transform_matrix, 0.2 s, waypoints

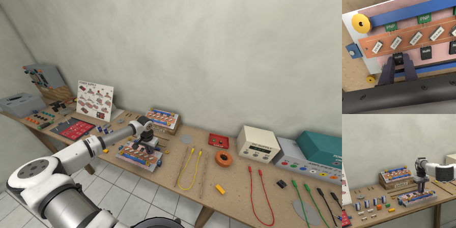R 704 -5 41, 0 0 -100, 59 81 0, 19. Base. Camera 254 -22 637, 78 -21 -59, -25 -97 0
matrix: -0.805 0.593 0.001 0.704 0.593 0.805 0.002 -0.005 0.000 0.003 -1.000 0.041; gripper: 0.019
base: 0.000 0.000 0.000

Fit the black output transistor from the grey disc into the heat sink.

matrix: -0.805 0.593 0.005 0.705 0.593 0.805 0.000 -0.006 -0.004 0.003 -1.000 0.039; gripper: 0.034
